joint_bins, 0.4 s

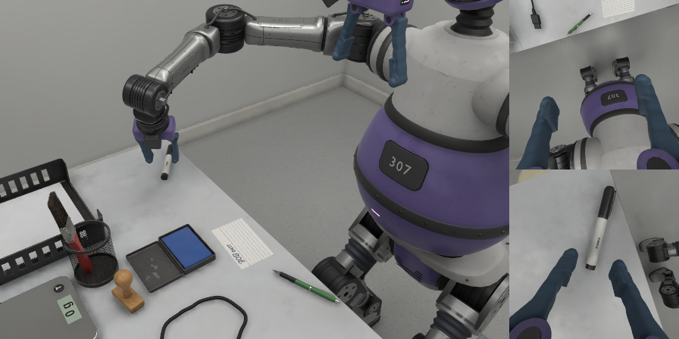R joints 93 44 -99 75 -94 102 -25, 543 -393 65, -20 -28 -94, -81 58 0, 44. L joints 147 13 -106 82 -35 98 -115, 375 35 404, 0 0 -100, 0 -100 0, 100. Torso joints 145. Camera 910 467 697, -48 -64 -60, -80 59 1

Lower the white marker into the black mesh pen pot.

116 126 126 125 123 115 130 112 128 128 128 128 128 128 128 255 128
